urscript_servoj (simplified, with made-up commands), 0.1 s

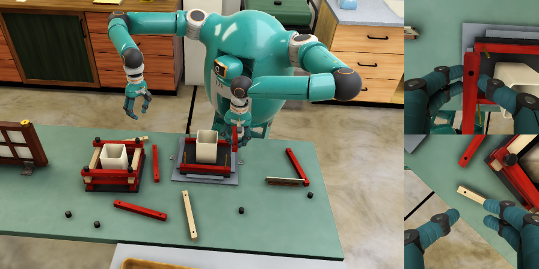R joints 81 72 -68 111 92 -87 68, 431 -251 172, 2 -1 -100, 98 -19 3, 29, tips 0 -24 145, 12 22 146, -12 23 146. L joints 94 62 -82 121 -85 79 14, 373 147 162, 0 -1 -100, 45 -89 1, 12, tips 0 14 144, 12 -15 146, -12 -15 146. Torso joints 485. Base. Camera 1187 490 945, -65 -39 -65, -52 85 1
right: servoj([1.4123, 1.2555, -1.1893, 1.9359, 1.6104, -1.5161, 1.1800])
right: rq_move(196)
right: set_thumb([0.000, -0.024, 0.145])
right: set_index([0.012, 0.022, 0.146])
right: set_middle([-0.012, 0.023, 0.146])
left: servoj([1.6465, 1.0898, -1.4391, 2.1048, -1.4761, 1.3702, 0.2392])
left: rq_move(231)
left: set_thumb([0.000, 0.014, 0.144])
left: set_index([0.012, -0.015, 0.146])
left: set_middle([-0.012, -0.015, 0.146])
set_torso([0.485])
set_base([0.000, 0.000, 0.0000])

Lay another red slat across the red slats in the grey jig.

right: rq_move(195)
right: set_index([0.012, 0.023, 0.146])
left: servoj([1.6461, 1.0881, -1.4385, 2.1002, -1.4745, 1.3701, 0.2383])
left: rq_move(254)
left: set_thumb([0.000, -0.012, 0.130])
left: set_index([0.012, 0.007, 0.136])
left: set_middle([-0.012, 0.006, 0.137])
set_base([0.000, 0.000, 0.0001])
